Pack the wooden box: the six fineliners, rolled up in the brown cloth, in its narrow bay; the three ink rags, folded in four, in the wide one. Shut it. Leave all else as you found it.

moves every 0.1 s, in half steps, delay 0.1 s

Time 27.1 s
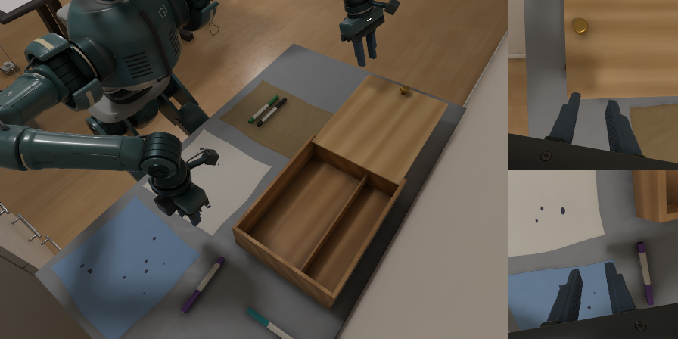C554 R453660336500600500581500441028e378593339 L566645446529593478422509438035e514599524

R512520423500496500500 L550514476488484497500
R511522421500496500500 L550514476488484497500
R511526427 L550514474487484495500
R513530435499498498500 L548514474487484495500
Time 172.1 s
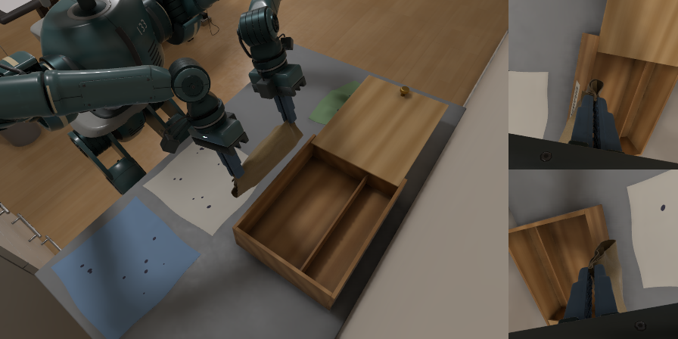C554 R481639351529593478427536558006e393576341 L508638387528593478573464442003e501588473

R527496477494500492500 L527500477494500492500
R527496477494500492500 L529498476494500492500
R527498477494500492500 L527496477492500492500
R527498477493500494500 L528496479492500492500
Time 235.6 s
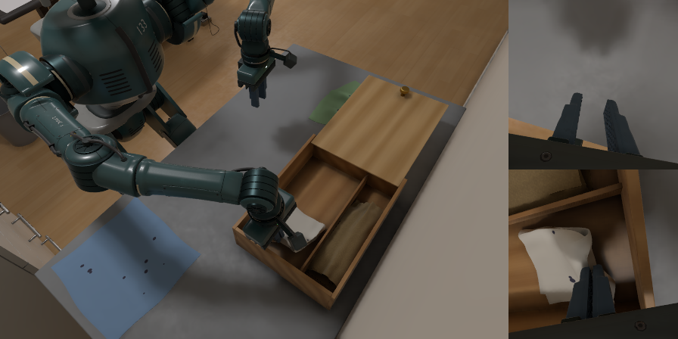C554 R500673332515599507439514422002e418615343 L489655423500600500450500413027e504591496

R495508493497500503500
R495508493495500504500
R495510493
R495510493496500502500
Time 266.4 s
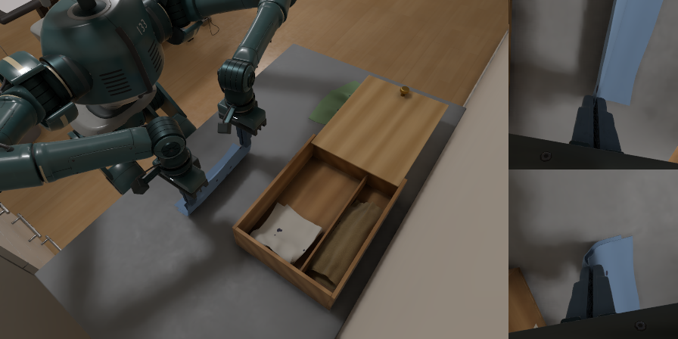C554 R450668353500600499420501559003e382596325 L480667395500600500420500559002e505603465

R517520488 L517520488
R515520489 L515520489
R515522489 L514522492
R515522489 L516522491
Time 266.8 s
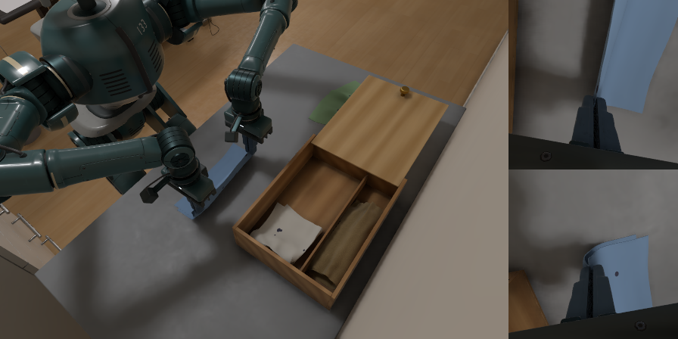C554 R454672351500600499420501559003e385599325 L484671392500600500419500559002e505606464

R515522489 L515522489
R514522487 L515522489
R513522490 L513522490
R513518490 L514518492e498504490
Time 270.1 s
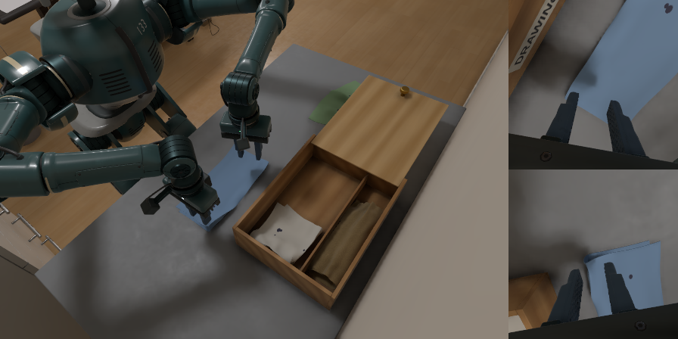C554 R456668343500600499420501559028e384598325 L483667386501600499402502521035e502603458

R485488491 L487496495499474498500e492486492
R484490489 L484498494499474498500e491486491
R484490489 L485498496500476500500e494492492
R483490490 L487496495500476500500
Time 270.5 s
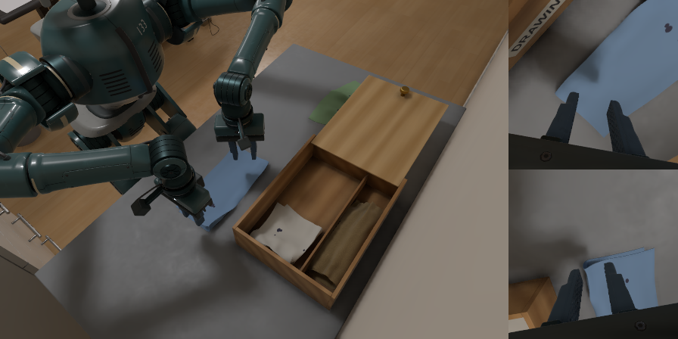C554 R453665341500600499420501559028e381597324 L479667384502600498400502502035e501600456

R483492490 L487496495497474499500
R484492489 L484498494497474499500
R484490489 L484500494500476500500
R483490490 L485500491500476500500
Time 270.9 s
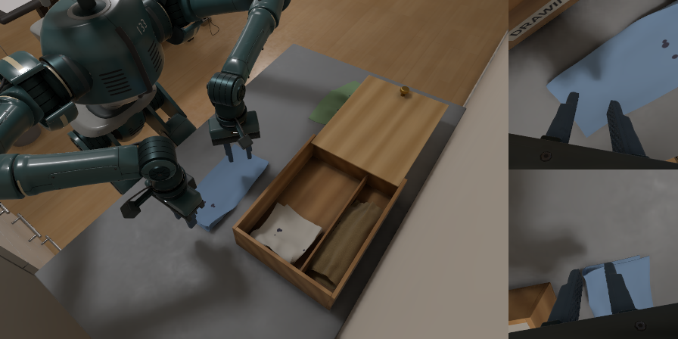C554 R449663339500600499420501559028e376597324 L476666383503600498401502483035e500599455

R483490490 L487502490498474501500
R484490489 L485504491498474501500
R484490489 L485504491498474501500
R483490490 L486504489499474498500
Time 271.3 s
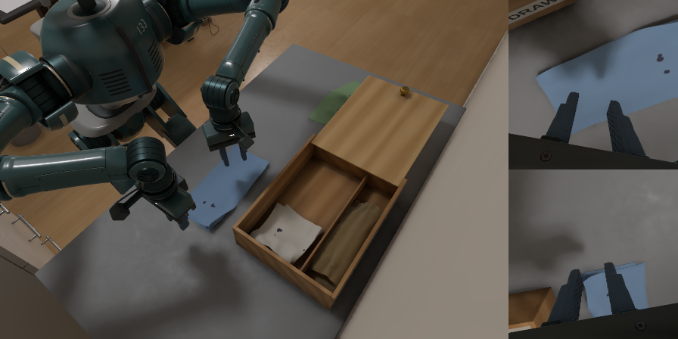C554 R446661336500600499420501559028e372597323 L473667382503600498406502465035e498598452

R483490490 L486504489499476498500
R483492490 L487504490498476501500
R484492489 L487504490498474501500
R484490489 L485506491498474501500
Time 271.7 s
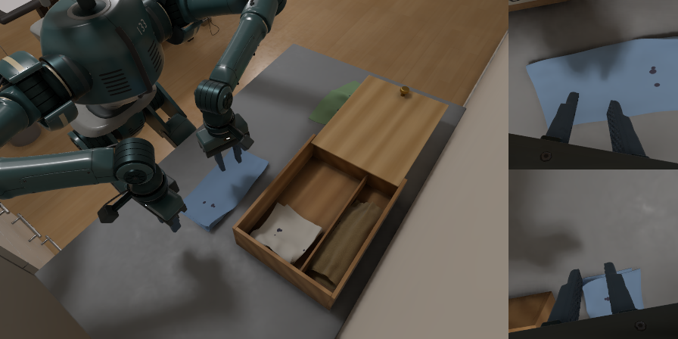C554 R442659334500600499420501559028e368597323 L470667379503600497415501447035e496598449

R483490490 L484504489498476501500
R483490490 L486504489500476500500
R483492490503500501500 L486504489499474498500
R483492490 L487504490497474499500
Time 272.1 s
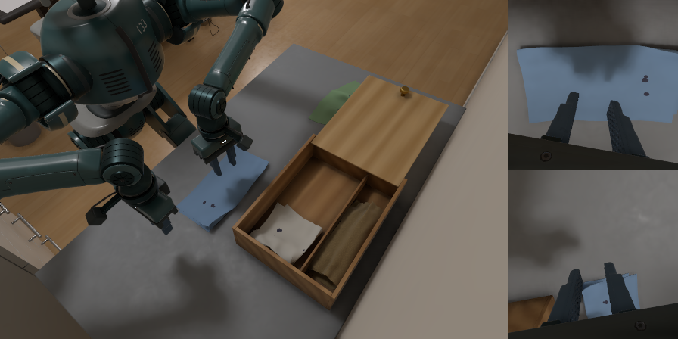C554 R438657332500600499420501559028e364597322 L467669377504600498426501432035e494598446

R485492491500500500500 L488504492498478501500
R487494495 L489502494498482501500
R489496496 L491502495500486500500
R493496494 L496502495500490500500
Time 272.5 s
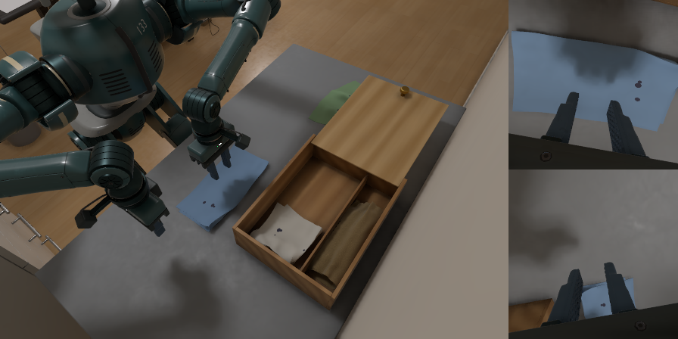C554 R435656331500600499420500559028e360598322 L465669375504600497438500421035e493597444

hold
hold
L498500501
hold
hold
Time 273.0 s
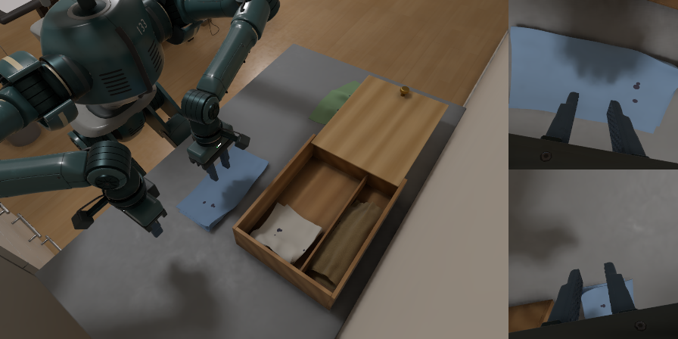C554 R435655330500600499420500559028e359598322 L464669375504600497441500419035e492597443

hold
L502508499
L502520499
L503528497
L503532497
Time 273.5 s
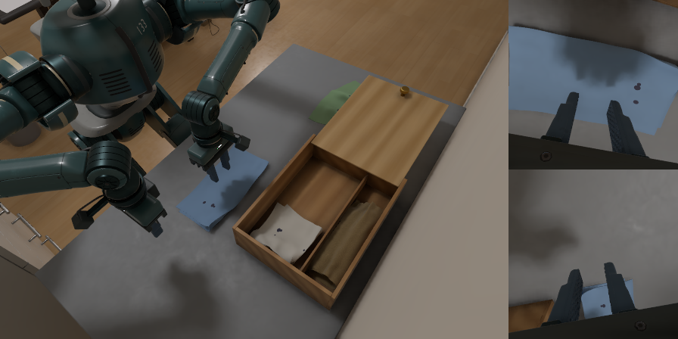C554 R435655330500600499420500559028e359598322 L464671375504600497441500420035e492598442

L504532498
L504532498
L504526498
L502520499
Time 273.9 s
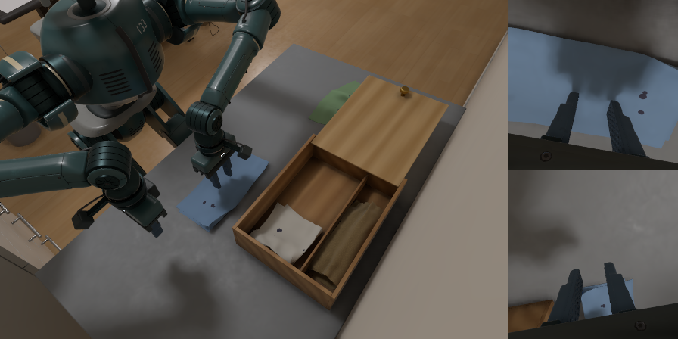C554 R435655330500600499420500559028e359598322 L465678374504600497441500420035e493602441

hold
hold
L499500498
hold
hold
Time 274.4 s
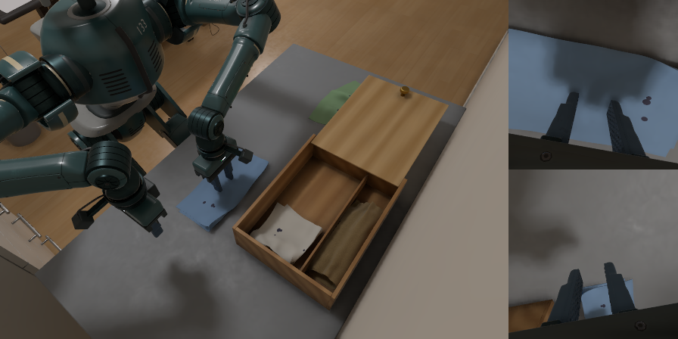C554 R435655330500600499420500559028e359598322 L465681374504600497441500419035e493603441

L502502499
L502506499
L500508500
L500506500
L500506500
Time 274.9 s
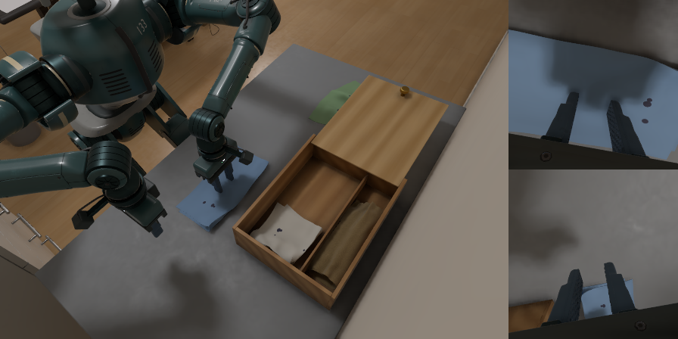C554 R435655330500600499420500559028e359598322 L465682374504600497441500419035e493604440

L500506500
L501506502
L501508502
L501508502500500500500
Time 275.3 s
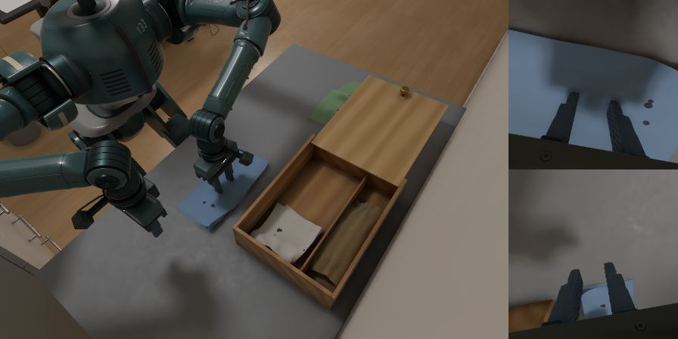C554 R435655330500600499420500559028e359598322 L465683374504600497441500420035e493604440

hold
hold
L501506502
hold
R500500500
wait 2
L501506502500500500490
L501506502500500500490
L501508502500500500490
L500508500500500500490
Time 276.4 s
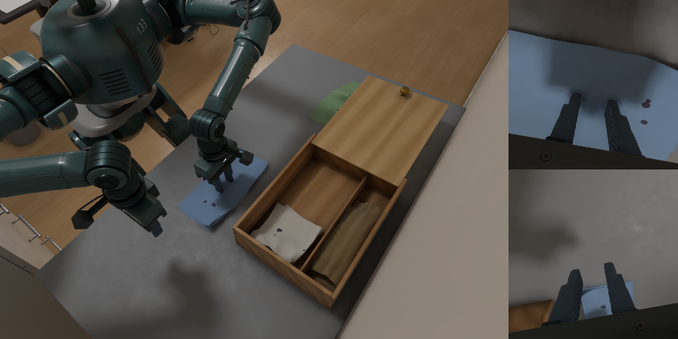C554 R435655330500600499420500559028e359598322 L465683374504600496441499420026e493604441

L500506500502500499490
L500506500502500499491
L501506502500500500492
L501508502
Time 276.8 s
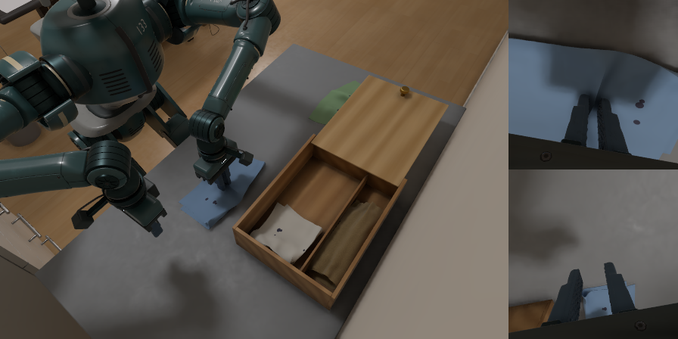C554 R435655330500600499420500559028e359598322 L465683374504600497441500420007e493604440

L501508502500500500495
L501506502
hold
hold
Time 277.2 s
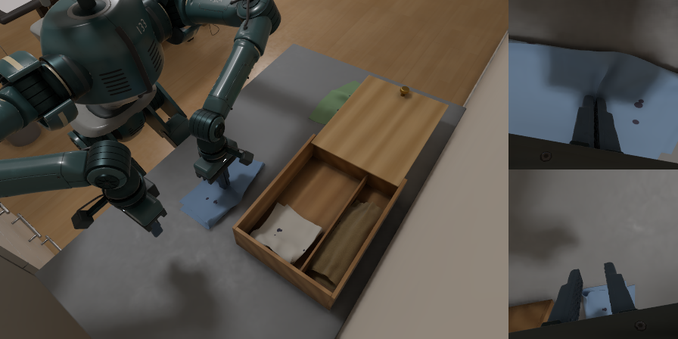C554 R435655330500600499420500559028e359598322 L465683374504600496441500420002e493604440

hold
hold
L500508500
hold
hold
hold
L498506501
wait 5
L501508502
hold
L500506500
hold
hold
hold
L500498500
L500494500
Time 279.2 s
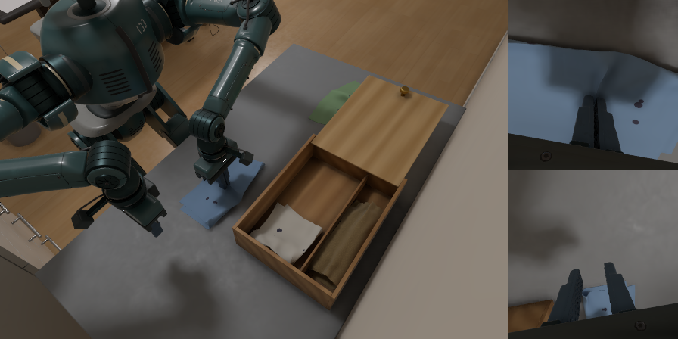C554 R435655330500600499420500559028e359598322 L465683374504600496441500420002e493604440

L501484502
L501476502
L500472500
L499472498
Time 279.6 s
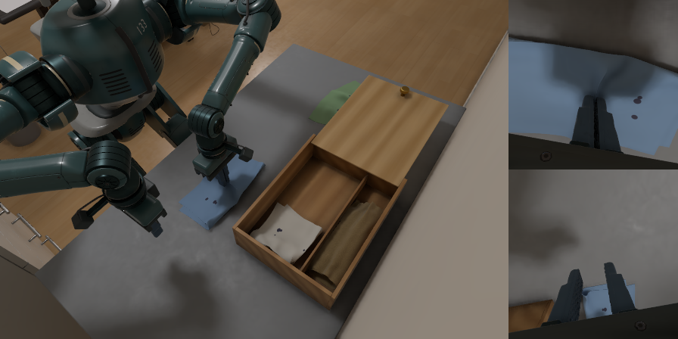C554 R435655330500600499420500559028e359598322 L465679374504600496441500420002e493603441

L500472500
L500472500
L500474500
L500474500
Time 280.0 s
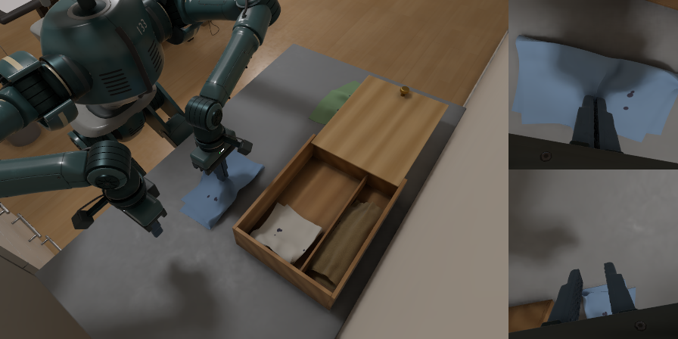C554 R435655330500600499420500559028e359598322 L465673374504600496441500420002e493600442

L502472499
L502472499
L502472499
L502474499
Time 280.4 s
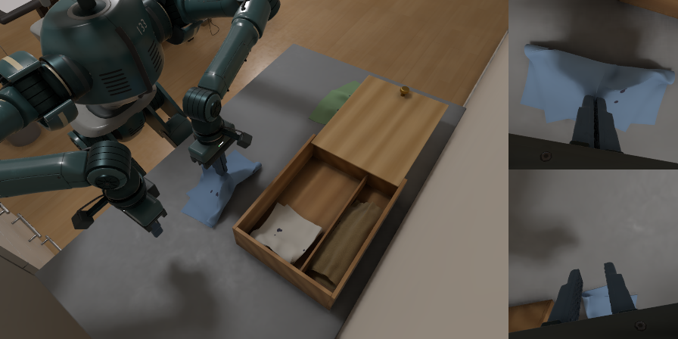C554 R435655330500600499420500559028e359598322 L466667374504600496441500420002e492597443

L501472497
L501472497
L502474499
L502474499
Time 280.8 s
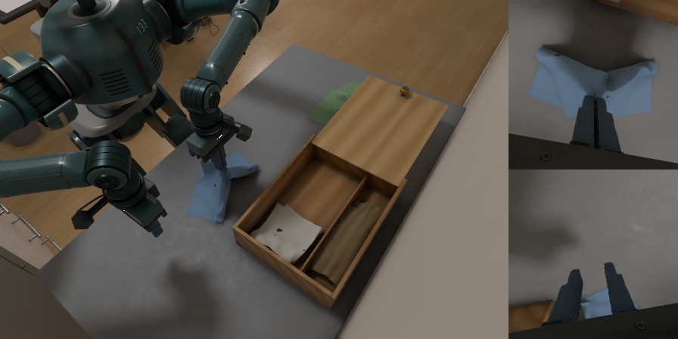C554 R435655330500600499420500559028e359598322 L466661373504600496441500420002e492595444

L504472498
L504472498
L502472499
L502472499
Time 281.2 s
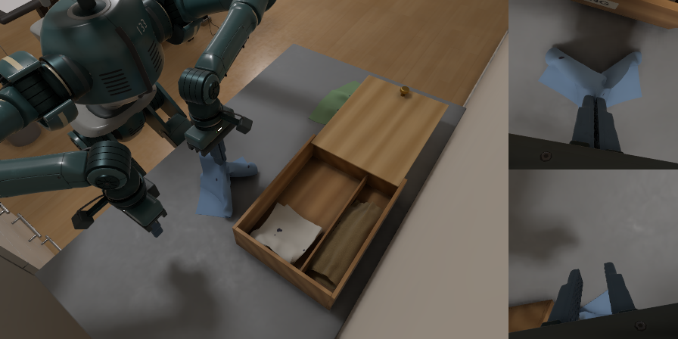C554 R435655330500600499420500559028e359598322 L466655373504600496440500420002e491592445

L501472497
L501474497
L502478499
L502480499
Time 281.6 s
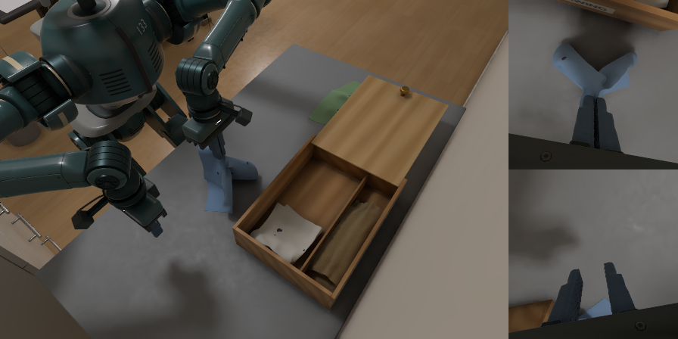C554 R435655330500600499420500559028e359598322 L467649373504600496440500420002e490590445

L502484499
L502490499
hold
L500498500
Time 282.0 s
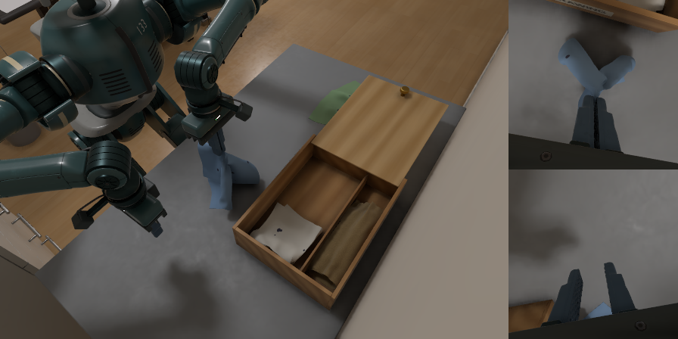C554 R435655330500600499420500559028e359598322 L467646373504600496440500420002e490589445

hold
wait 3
R494496501 L500496500
R488490503500498500500 L500490500
R486488504500496500500 L499484498
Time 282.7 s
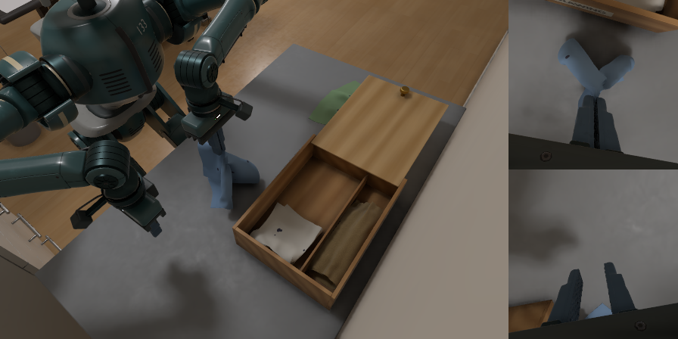C554 R434655330500600499420500559028e359598322 L467645373504600496440500420002e490588445

R487490506500492500500 L500482500
R487494506500490500500 L500480500
R490494507500488500500 L500480500
R492496508500488500500 L500480500
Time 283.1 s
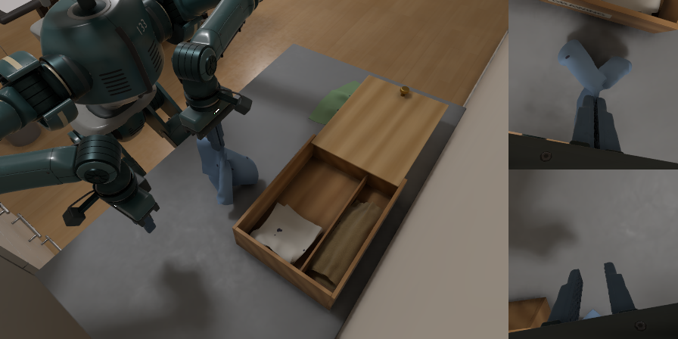C554 R431653331500600499416500554028e356598322 L467641373504600496440500420002e489587446

R494498507500486500500 L500480500
R493498505500486500500 L500478500
R493498505500486500500 L500480500
R494498507500486500500 L498480501
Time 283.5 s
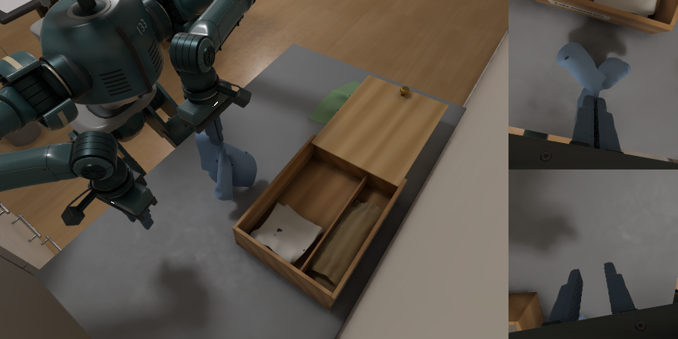C554 R430652333500600499411500545028e354598322 L467637373504600496440500420002e488585446

R492498508500488500500 L499480503
R492498508500488500500 L498482505501500502500
R494498507500486500500 L498482505
R494500507501486502500 L498484505
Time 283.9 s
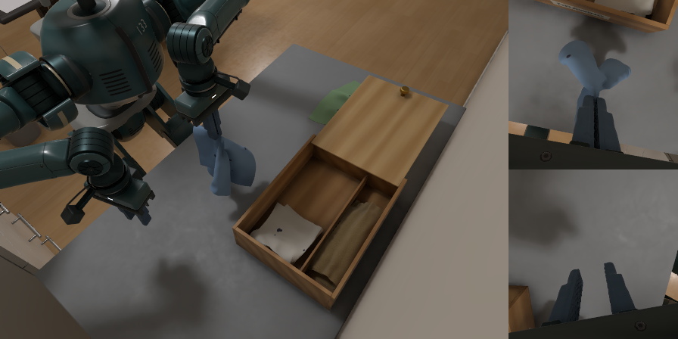C554 R428652334500600499407501536028e353598322 L467633374504600497440499420002e488584447

R493500505503486501500 L497484508
R494498507502486499500 L493484510503500501500
R492498508500488500500 L493484510
R492498508500488500500 L492486512
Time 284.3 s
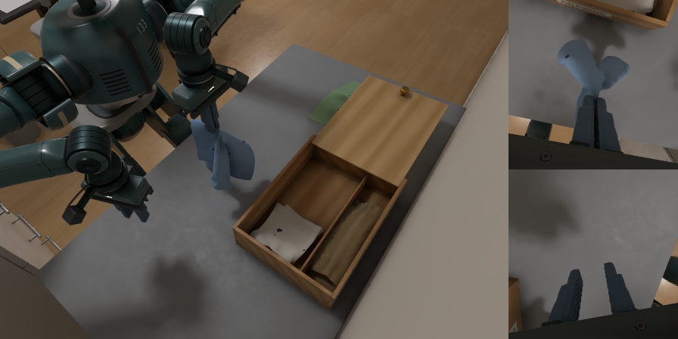C554 R427651336500600500404500526028e352599322 L466629375503600498440500420002e487582448

R494498507500486500500 L493488514501502502500
R494498507500486500500 L493488514502502504500
R493498505500486500500 L493488514503500503500
R493498505500486500500 L491488515
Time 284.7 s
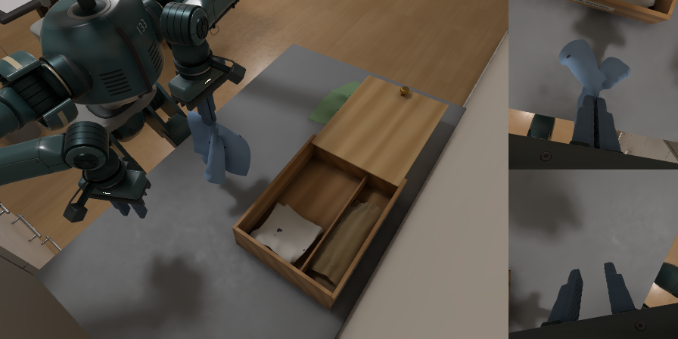C554 R425651337500600500401500517028e351599322 L464626378501600498440500420002e488581449

R492498508500488500500 L489488516501500502500
R492498508500488500500 L489490516
R494498507500486500500 L491492515
R496498506500486500500 L492494517503502501500
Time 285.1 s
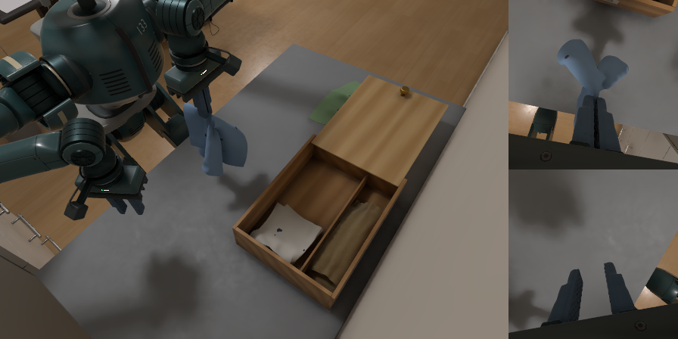C554 R424651338500600500400500507028e350600322 L462624381501600499440500420002e488579451

R496500506500486500500 L492494517
R495500504500486500500 L489494516501500502500
R495500504500488500500 L488496516
R495500504500488500500e495494502 L490496517
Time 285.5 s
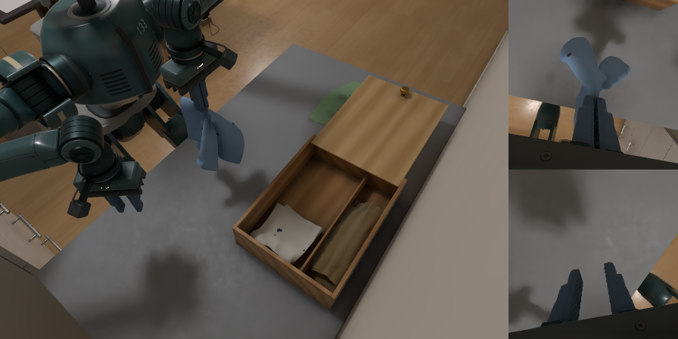C554 R423650340500600500400500496028e349600322 L460623385500600500439500421002e488578453

R497502503500486500500 L490498517
R497500503500486500500 L489498516e499490512
R497502503500486500500 L488500516
R496500502500486500500 L488500518
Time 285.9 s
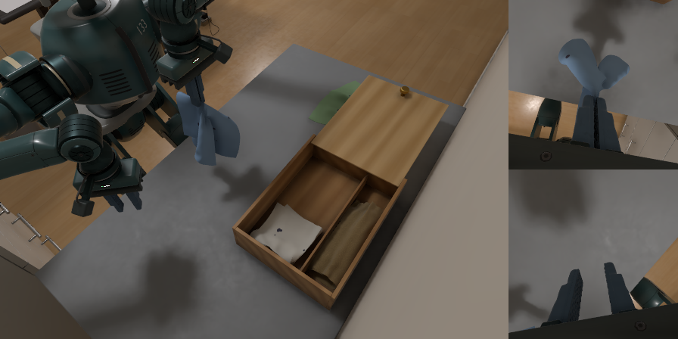C554 R422651340500600500401500486028e349600323 L458623389500600500439500420002e489577456

R499500503500486500500 L488498518
R499500503500488500500 L490498517
R497502503500488500500 L489500516
R496502502500486500500 L489500516
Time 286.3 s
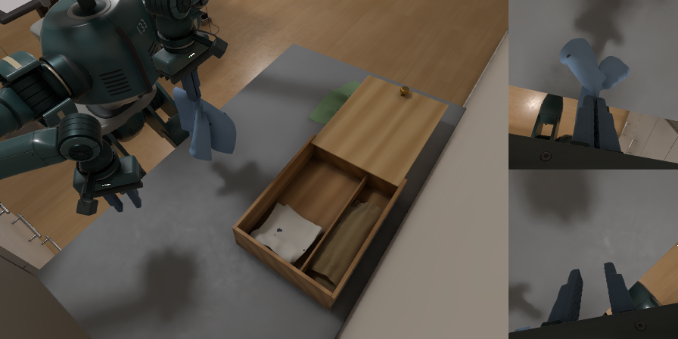C554 R422651341500600500403500476028e348600323 L455622393500600500439500421002e489576459

R497500503500486500500 L488498518
R497500503500486500500 L488498518
R497502503500486500500 L488500518
R497502503500488500500 L488500516
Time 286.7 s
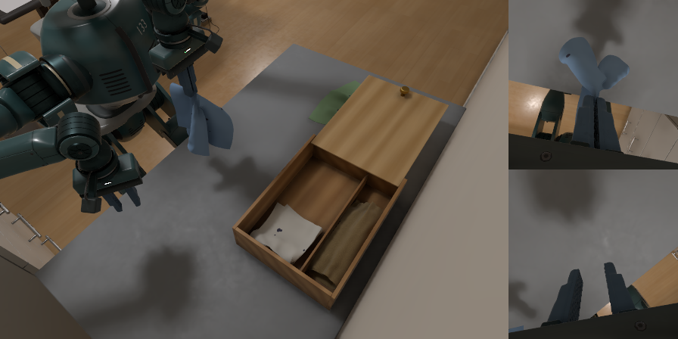C554 R421651342500600500406500466028e348601322 L453622396500600500439500420002e490575461

R497502503500488500500 L489498516
R497500503500486500500 L490498517
R499500503500486500500 L488500518
R499500503500486500500 L488500518
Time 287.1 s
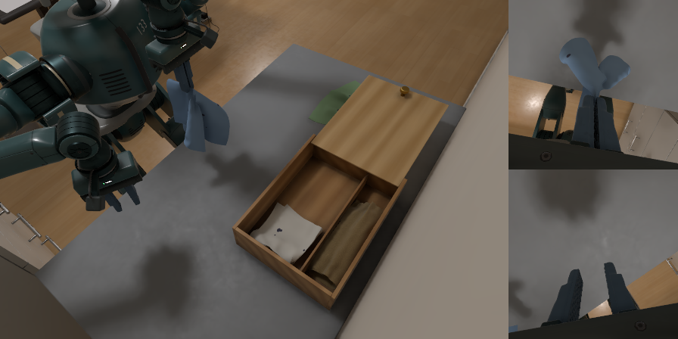C554 R420651342500600499410500457028e347601322 L451622400500600500439500420002e490575463

R497502503500486500500 L489500516
R497502503502486499500 L489498516
R496500502502488499500 L488498518
R496500502500490500500 L489500516
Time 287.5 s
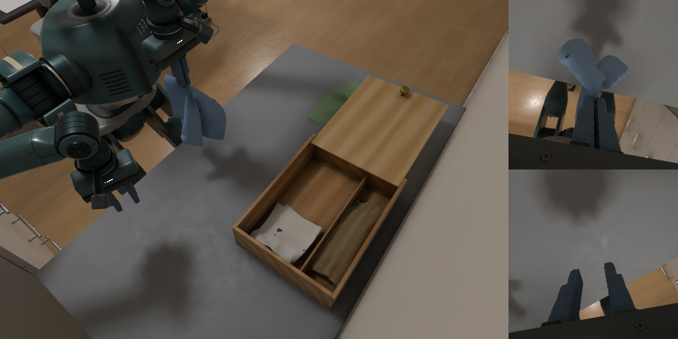C554 R420651343500600500415500448028e347602322 L448622404500600500439500420002e490574465

R499500503500490500500 L492500512
R499502503500492500500 L493500510
R498500501500494500500 L494498507
hold
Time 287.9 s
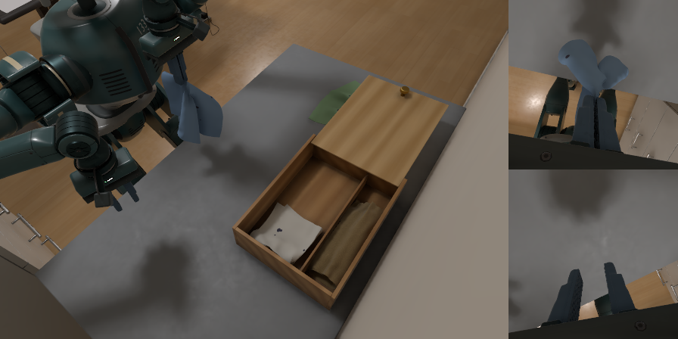C554 R420652344500600500418500442028e347602322 L446622406500600500439500421002e491573467

R500500500 L501500502
hold
hold
hold
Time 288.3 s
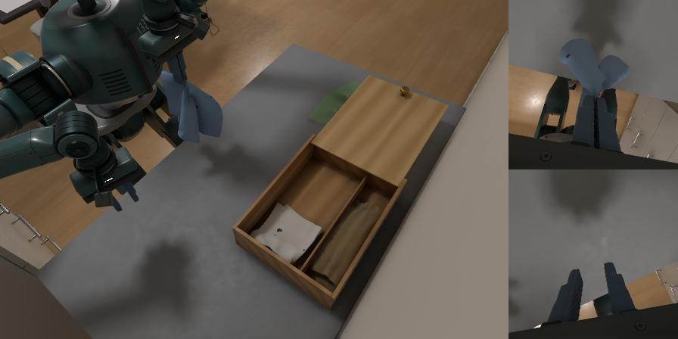C554 R420651343500600500419500442028e347602322 L446622407500600500439500420002e491573467

hold
hold
hold
hold
hold
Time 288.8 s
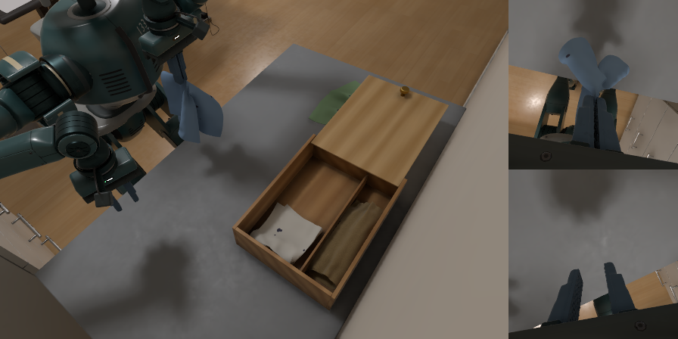C554 R420652343500600500419500442028e347602322 L446622407500600500439500420002e491573467

hold
L500506500
L499514503
L498524505
L498530505
L498532505
